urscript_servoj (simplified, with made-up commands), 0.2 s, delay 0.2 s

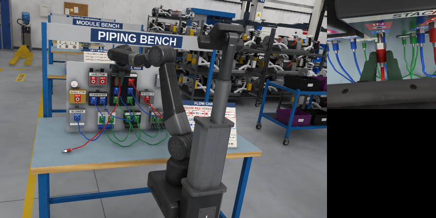R joints -26 34 55 -11 71 29, 676 188 353, 38 -1 -93, -2 -100 0, 15. Torso joints 490. Base. Camera -1024 575 753, 88 -37 -30, -35 -93 11
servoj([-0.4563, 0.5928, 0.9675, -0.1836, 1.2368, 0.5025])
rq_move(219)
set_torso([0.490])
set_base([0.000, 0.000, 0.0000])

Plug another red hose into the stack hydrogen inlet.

servoj([-0.4419, 0.6302, 0.9075, -0.1699, 1.2634, 0.4729])
rq_move(254)
